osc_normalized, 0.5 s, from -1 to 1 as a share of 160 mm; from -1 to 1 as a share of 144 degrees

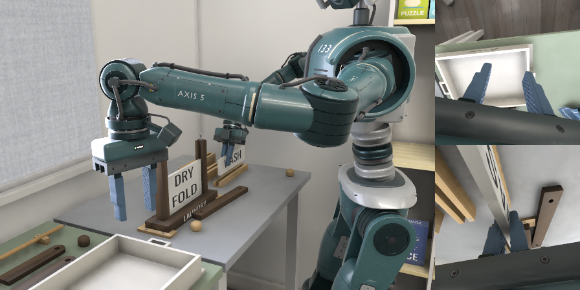R 408 -344 86, 15 40 -91, -93 36 0, 8. L 469 514 279, -1 1 -100, 65 76 0, 45. Base. Camera 257 1142 560, 12 -96 -26, -99 -12 -2

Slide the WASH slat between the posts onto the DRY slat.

[-0.101, 0.701, 0.330, 0.000, 0.000, 0.000, 1.00, 0.000, 0.000, 0.000, 0.000, 0.000, 0.000, 0.17, 0.000, 0.000, 0.000]
